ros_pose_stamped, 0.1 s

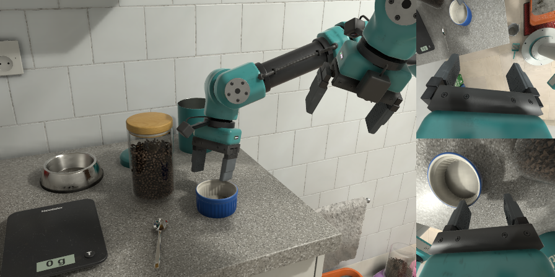R 804 -51 968, 11 25 -96, 90 -43 -1, 66. L 569 112 1177, 32 -29 -90, -95 -11 -30, 94. Camera 680 726 1374, 16 -91 -38, -99 -17 0
right_pose: {position: {x: 0.8043, y: -0.0513, z: 0.9679}, orientation: {x: -0.837, y: -0.529, z: -0.114, w: 0.077}}
right_gripper: {position: 0.0664}
left_pose: {position: {x: 0.5686, y: 0.1117, z: 1.1765}, orientation: {x: -0.712, y: 0.666, z: -0.222, w: 0.005}}
left_gripper: {position: 0.0940}

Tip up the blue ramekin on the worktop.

right_pose: {position: {x: 0.8075, y: -0.0412, z: 0.9829}, orientation: {x: -0.839, y: -0.526, z: -0.115, w: 0.077}}
right_gripper: {position: 0.0494}
left_pose: {position: {x: 0.5686, y: 0.1118, z: 1.1766}, orientation: {x: -0.712, y: 0.666, z: -0.222, w: 0.005}}
